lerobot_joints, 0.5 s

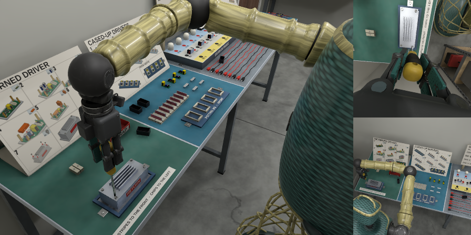R joints 97 -2 91 95 -83 -90 19, 566 313 220, -1 0 -100, -98 22 1, 31. Torso joints 637. Base. Camera 197 647 726, 37 -69 -62, -87 -49 3
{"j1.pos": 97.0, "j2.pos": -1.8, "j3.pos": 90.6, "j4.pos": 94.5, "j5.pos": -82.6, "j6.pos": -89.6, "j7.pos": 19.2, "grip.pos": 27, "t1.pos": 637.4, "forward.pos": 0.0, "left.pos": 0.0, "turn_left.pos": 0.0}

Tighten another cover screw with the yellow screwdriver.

{"j1.pos": 95.4, "j2.pos": -1.8, "j3.pos": 92.2, "j4.pos": 94.8, "j5.pos": -84.2, "j6.pos": -91.1, "j7.pos": -39.4, "grip.pos": 23, "t1.pos": 636.3, "forward.pos": 0.0, "left.pos": 0.0, "turn_left.pos": 0.0}
